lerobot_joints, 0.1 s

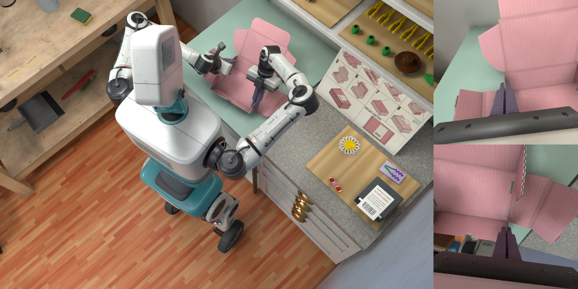R joints 100 17 -118 80 -54 82 -128, 399 -90 51, -44 0 -90, 0 -100 0, 2. L joints 88 35 -110 118 -145 74 -82, 528 119 52, 66 -1 -75, -1 -100 0, 2. Torso joints 400. Base. Camera -258 -545 1530, 26 30 -92, 58 -81 -10
{"right_j1.pos": 99.6, "right_j2.pos": 17.0, "right_j3.pos": -118.0, "right_j4.pos": 80.4, "right_j5.pos": -53.7, "right_j6.pos": 82.4, "right_j7.pos": -127.7, "right_grip.pos": 2, "left_j1.pos": 88.3, "left_j2.pos": 34.8, "left_j3.pos": -109.9, "left_j4.pos": 118.3, "left_j5.pos": -145.0, "left_j6.pos": 73.7, "left_j7.pos": -81.6, "left_grip.pos": 2, "t1.pos": 400.1, "forward.pos": 0.0, "left.pos": 0.0, "turn_left.pos": 0.0}

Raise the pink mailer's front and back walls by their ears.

{"right_j1.pos": 95.3, "right_j2.pos": 13.3, "right_j3.pos": -117.1, "right_j4.pos": 68.5, "right_j5.pos": -49.6, "right_j6.pos": 90.4, "right_j7.pos": -133.3, "right_grip.pos": 0, "left_j1.pos": 85.4, "left_j2.pos": 34.5, "left_j3.pos": -112.5, "left_j4.pos": 121.5, "left_j5.pos": -156.7, "left_j6.pos": 77.6, "left_j7.pos": -75.5, "left_grip.pos": 0, "t1.pos": 400.1, "forward.pos": 0.0, "left.pos": 0.0, "turn_left.pos": 0.0}
